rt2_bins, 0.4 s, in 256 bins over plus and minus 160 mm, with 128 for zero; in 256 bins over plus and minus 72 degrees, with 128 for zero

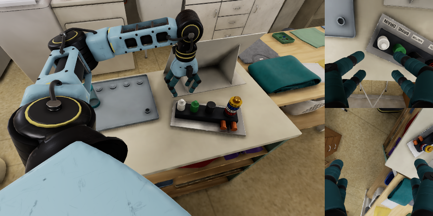R 541 -179 488, 0 0 -100, 0 100 0, 112, tips 19 -66 131, 19 66 131, -19 66 131, -19 -66 131. L 444 305 184, 1 -2 -100, 90 -44 1, 46, tips 18 31 131, 19 -31 131, -19 -31 131, -19 31 131. Base. Head 46 52. Camera 107 55 598, 42 44 -79, 72 -69 0

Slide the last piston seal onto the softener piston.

0 128 128 128 128 128 128 0 128 128 128 128 128 128 128 128 128 128 128 128 78 201 121 128 127 129 150 128 128 128 128 128 128 128 128 128 128 128 128 128 128 128 128 128
